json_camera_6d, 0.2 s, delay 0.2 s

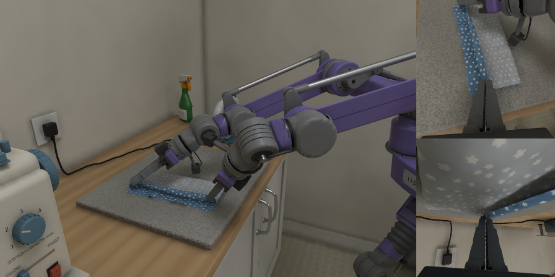R -202 115 835, -81 59 7, 13 29 -95, 2. L 10 141 753, -35 57 74, 52 -55 66, 2. Camera 457, -2 -93 -37
{"right": {"position": [-0.202, 0.115, 0.835], "rotation": [0.576, 0.758, 0.307, 0.127, 0.288, -0.949], "gripper": 0.002}, "left": {"position": [0.010, 0.141, 0.753], "rotation": [-0.784, -0.611, 0.107, 0.516, -0.546, 0.660], "gripper": 0.002}}

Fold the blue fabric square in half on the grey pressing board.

{"right": {"position": [-0.203, 0.117, 0.836], "rotation": [0.574, 0.758, 0.308, 0.127, 0.289, -0.949], "gripper": 0.014}, "left": {"position": [0.011, 0.144, 0.752], "rotation": [-0.786, -0.609, 0.109, 0.515, -0.546, 0.661], "gripper": 0.014}}
